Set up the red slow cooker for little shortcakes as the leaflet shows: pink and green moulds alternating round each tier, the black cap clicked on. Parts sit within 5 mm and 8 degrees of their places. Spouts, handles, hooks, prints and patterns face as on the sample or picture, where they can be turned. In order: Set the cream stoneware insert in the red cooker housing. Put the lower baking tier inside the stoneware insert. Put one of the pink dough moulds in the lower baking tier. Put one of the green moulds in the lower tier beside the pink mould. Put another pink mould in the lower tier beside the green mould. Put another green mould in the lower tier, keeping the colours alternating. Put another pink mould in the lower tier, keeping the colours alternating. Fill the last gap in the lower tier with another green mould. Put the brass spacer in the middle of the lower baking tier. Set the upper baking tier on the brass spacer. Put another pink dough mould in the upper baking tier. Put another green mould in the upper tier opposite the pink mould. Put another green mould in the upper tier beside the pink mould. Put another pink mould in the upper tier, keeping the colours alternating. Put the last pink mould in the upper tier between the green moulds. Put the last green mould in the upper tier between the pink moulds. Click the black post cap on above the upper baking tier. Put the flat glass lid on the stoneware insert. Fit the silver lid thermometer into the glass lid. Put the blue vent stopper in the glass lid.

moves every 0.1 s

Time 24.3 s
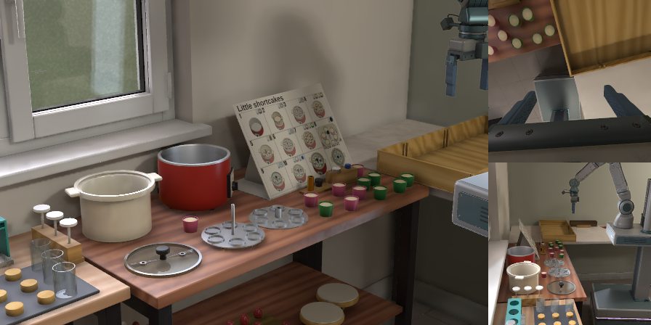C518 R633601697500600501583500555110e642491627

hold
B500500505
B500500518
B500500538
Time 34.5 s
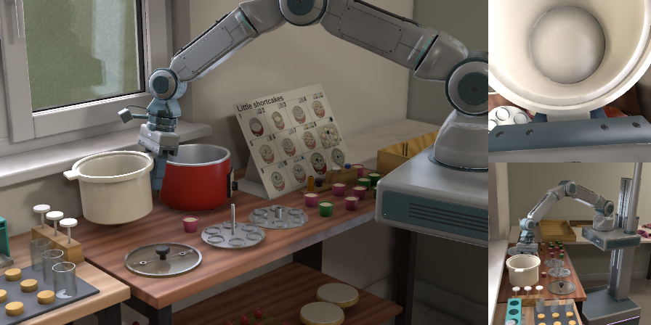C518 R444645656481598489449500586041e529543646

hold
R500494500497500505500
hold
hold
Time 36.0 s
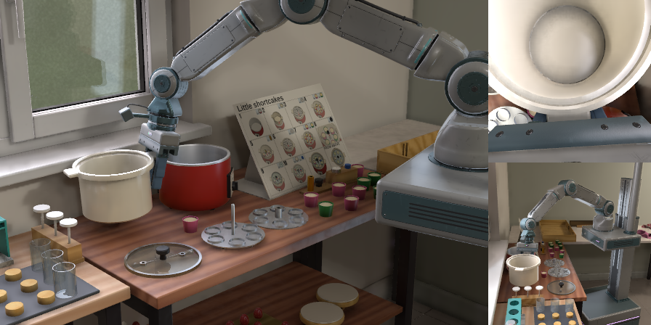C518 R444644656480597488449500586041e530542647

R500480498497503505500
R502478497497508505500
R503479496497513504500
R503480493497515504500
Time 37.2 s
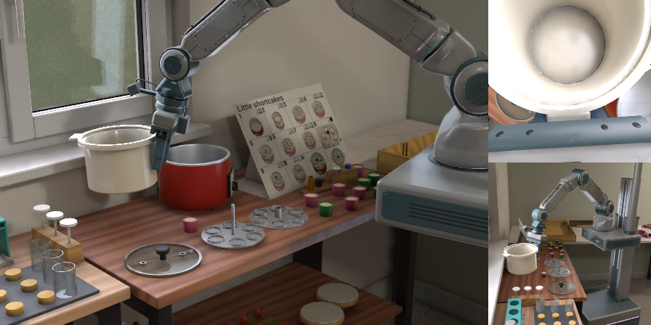C518 R450630647477597501516502599041e535525629

R508481496500519504500
R508481497500519504500
R508481498501519505500
R508481501501519505500
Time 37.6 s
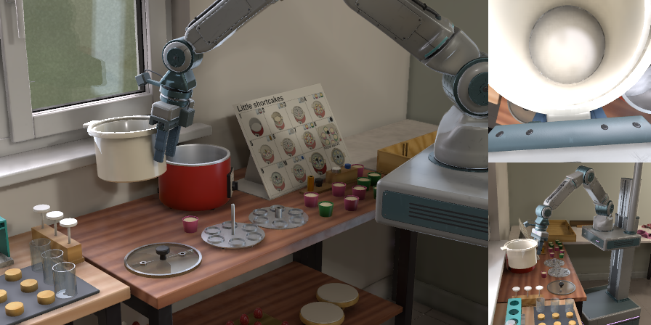C518 R453625646479597507543503590041e537521621

R509481504501519504500
R509482506501519504500
R509484509502519504500
R509485510503519504500
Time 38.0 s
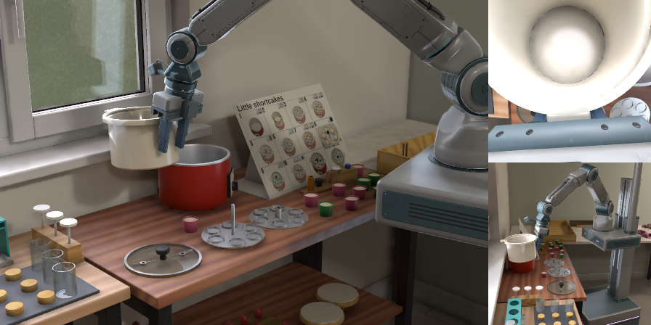C518 R457620648482598511566504575041e539519616

R508486512503519503500
R508488514503519503500
R507491515503519503500
R507492516503519503500
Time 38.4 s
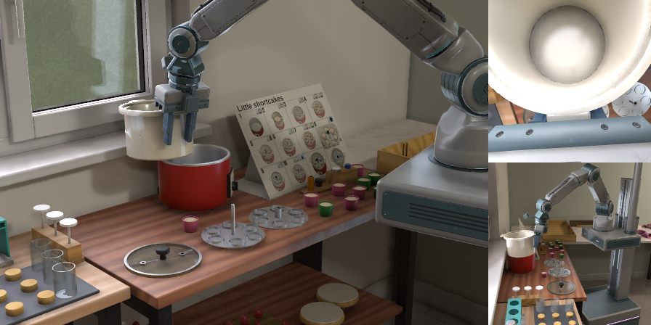C518 R460618654486598515585504553041e539518614

R506493516503519503500
R505494516504519502500
R505496516504519502500
R505497516504520501500
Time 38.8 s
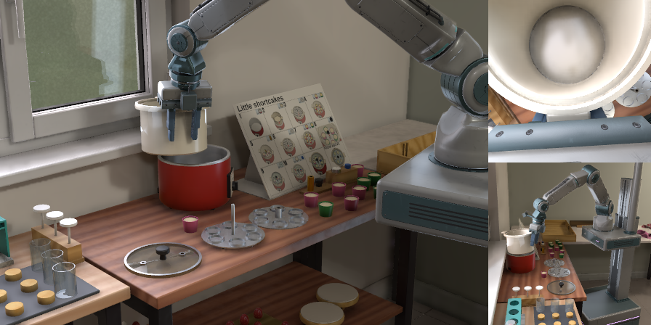C518 R462618659491598517596504527041e538520613

R503498517504519501500
R503498517504519501500
R502499514505517501500
R502498512505515500500
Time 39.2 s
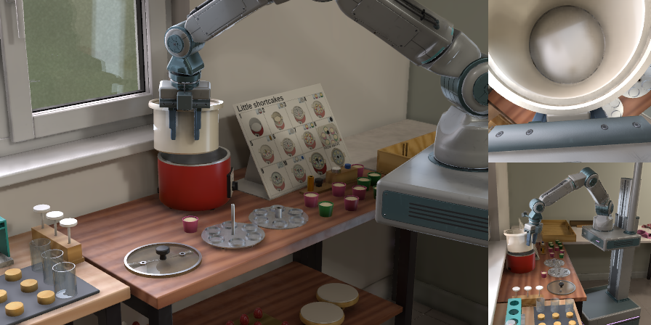C518 R464619665496598518600504501041e535524614

R501497509505511500500
R500496507504507500500
R502496505507504499500
R502495504509503498500
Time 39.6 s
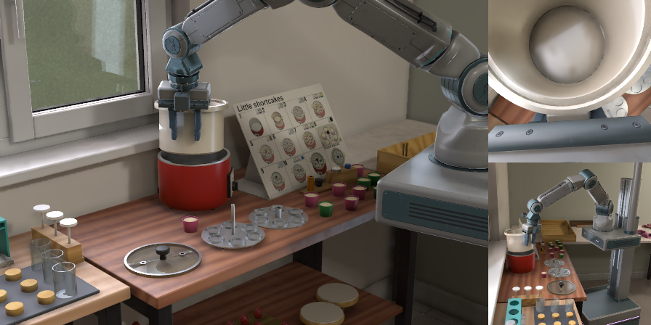C518 R464620668499598519600503490041e533527614

hold
hold
hold
R501495501506501499500
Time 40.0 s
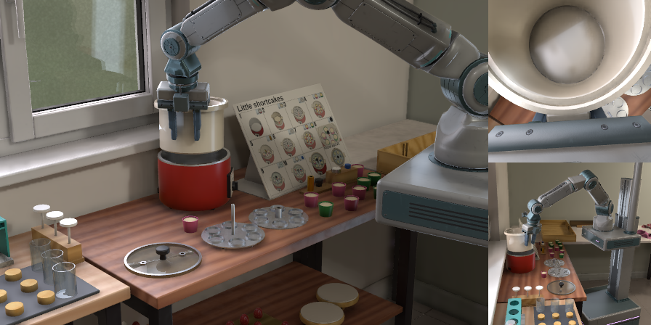C518 R464620668500598521599502490041e532528613

R501495500507501498500
R502497501508501498504
R503501503509500498500
R504507504509500498500
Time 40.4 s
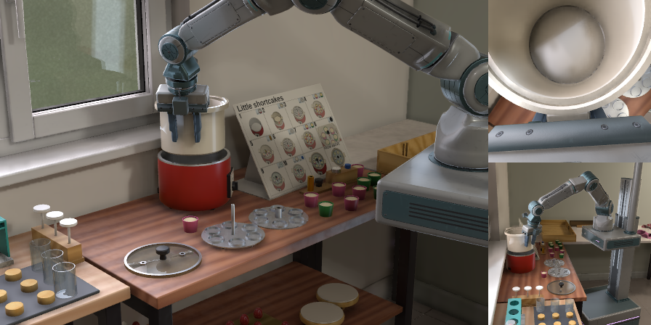C518 R464622668502597525599500489041e531530611

R504514504509501499500
R504519503508501499500
R505521501507501499500
R505517498
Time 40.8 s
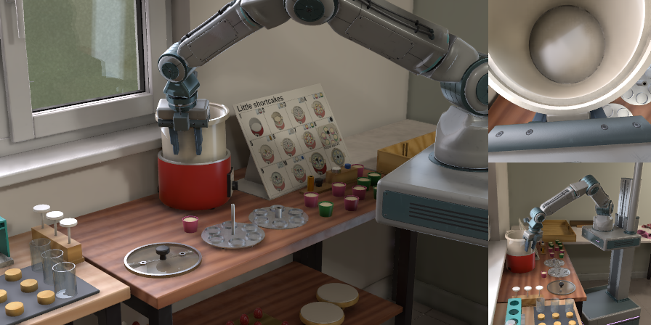C518 R464630668503595532599500490042e529535608

R508514496
R509502499502502500500
R509496496503502499500
R507496498499502498500
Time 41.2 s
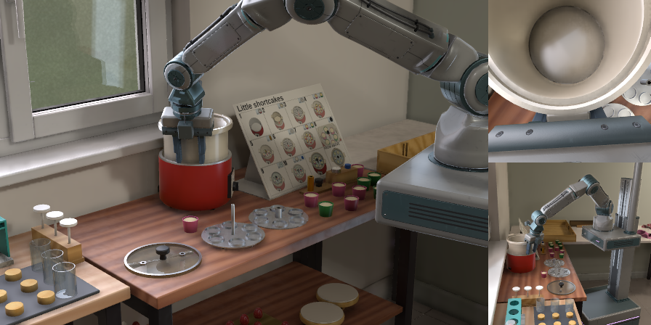C518 R466634668501596529599502490042e529534608

R505497500493502498500
R503498501488502499500
R502497497484503500500
R502496493483503500500
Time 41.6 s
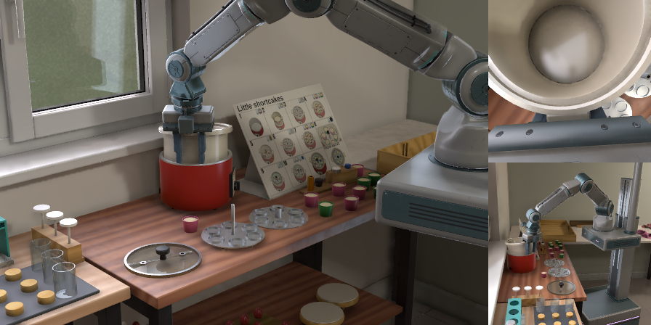C518 R466634668500599511600501491042e529532619

R502496489480503501500
R501497486477503501500
R501496485476503501500e499507540
R502505487480503500500e496513533
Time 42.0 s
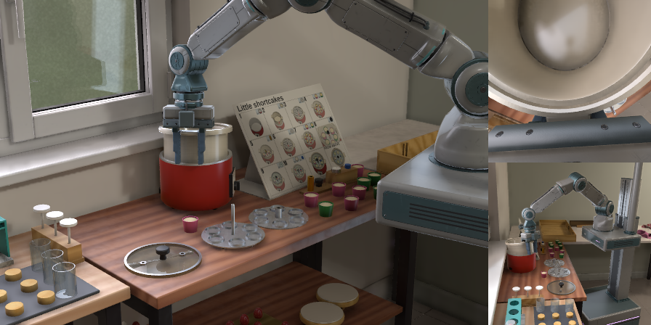C518 R465634663498599484600500491042e531532631

R502521488487503500500e491519521
R502533489e487521511
R502531491e487520506
R503522493e489517504
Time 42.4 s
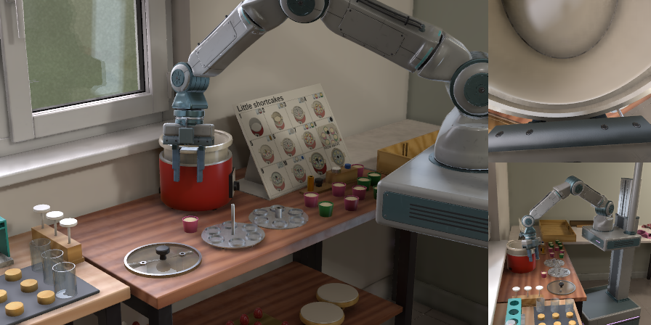C518 R465644660496598478599502489042e529537635

R504519494499501498500e490516502
R504518494500500497500e490516501
R503516496501500497500e491514500
R502509497e493509499
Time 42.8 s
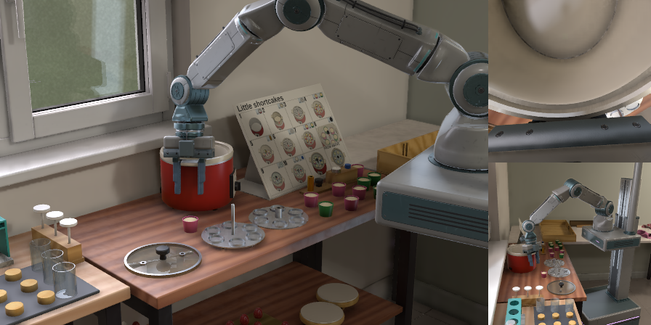C518 R465651659498598479599500489042e527541635

R502502498e494506499
R502502497e495505499
Re496506500
hold
hold
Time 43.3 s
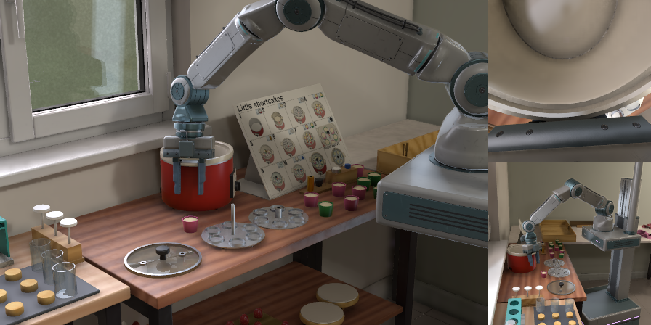C518 R465651659497598479599500489042e527541634

R502501497
hold
R502501500
R501501503
R501501504e495507505
R501506503497500499516e496508504
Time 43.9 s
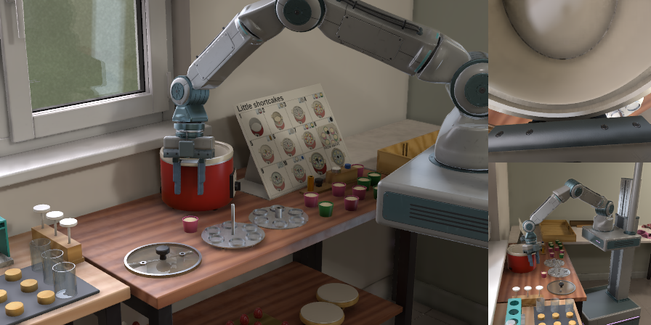C518 R465651659497598479599500489042e526542634

R502506502
R502505501497500499500
R500501499499500499500 B500500500
hold
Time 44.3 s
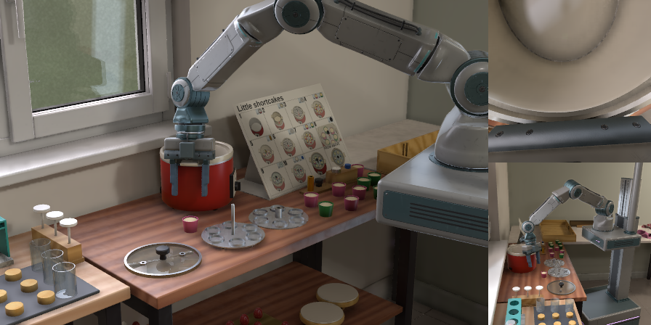C518 R465652660497597478599500489058e526543635

R500500500500500500500
hold
hold
R501493501
